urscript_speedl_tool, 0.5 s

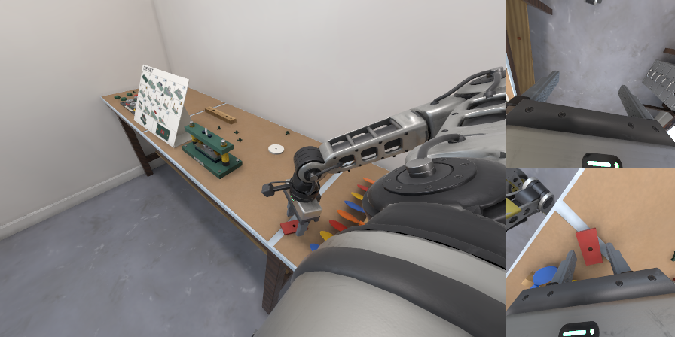R 119 458 310, 0 100 0, -24 0 97, 55. L -424 124 66, 0 100 0, -70 0 -72, 110. Base. Head -46 40. Camera 1268, 0 64 76, 100 0 0

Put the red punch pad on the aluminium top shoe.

speedl(in_tool([0.001, 0.000, 0.025, 0.00, 0.00, 0.00]), a=5) # right
rq_move(126) # right
speedl(in_tool([0.000, 0.000, 0.000, 0.00, 0.00, 0.00]), a=5) # left
rq_move(0) # left
set_base([0.000, 0.000, 0.000])
set_head([0.00, 0.00])
